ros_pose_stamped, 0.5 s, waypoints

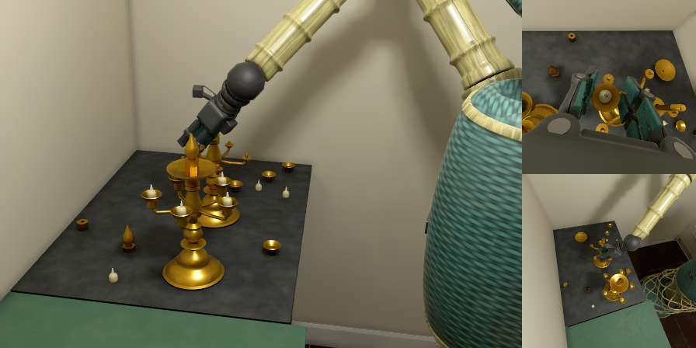R 802 -107 248, 63 -6 -77, -10 -100 0, 43. Camera 98 1031 772, 38 -83 -42, -90 -43 3
pose: {position: {x: 0.8016, y: -0.1068, z: 0.2475}, orientation: {x: 0.940, y: -0.047, z: 0.338, w: 0.016}}
gripper: {position: 0.0429}

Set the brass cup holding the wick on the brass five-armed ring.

pose: {position: {x: 0.8080, y: -0.1073, z: 0.2477}, orientation: {x: 0.940, y: -0.048, z: 0.338, w: 0.018}}
gripper: {position: 0.0334}
